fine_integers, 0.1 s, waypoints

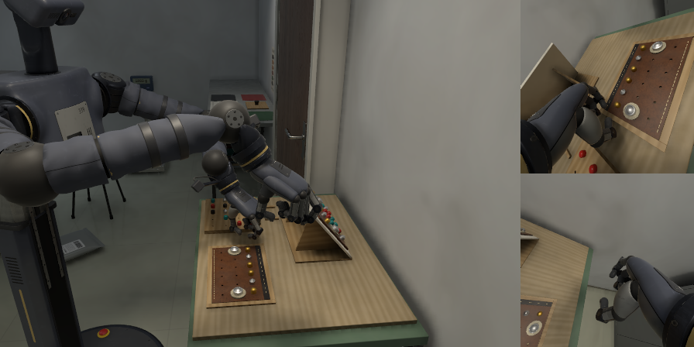R 701 -221 254, 0 0 -100, 100 0 0, 28, tips 16 17 107, 16 77 108, 6 43 74, -10 40 66, -21 39 59. L 553 42 44, 0 0 -100, -95 32 0, 10, tips 17 -30 106, 18 -65 108, 7 -43 71, -10 -40 62, -22 -40 56. Base. Camera 782 -857 625, -19 90 -39, 98 21 1
70106,-22057,25363,-22162,-22238,67,2809,1593,1690,10683,1600,7673,10783,643,4326,7408,-989,3987,6590,-2111,3872,5918,55332,4241,4446,-18240,25534,-53,955,1721,-2954,10586,1781,-6514,10768,669,-4303,7059,-995,-4041,6239,-2170,-3969,5594,0,0,0

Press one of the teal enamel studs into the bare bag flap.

70070,-22044,25294,-22169,-22240,71,2837,1586,1657,10597,1602,7701,10778,644,4327,7419,-992,3992,6607,-2072,3897,5834,52111,9455,4147,-19233,24866,20,976,1609,-2974,10611,1754,-6470,10728,619,-4341,7356,-996,-4023,6538,-2176,-3977,5828,5,2,-6
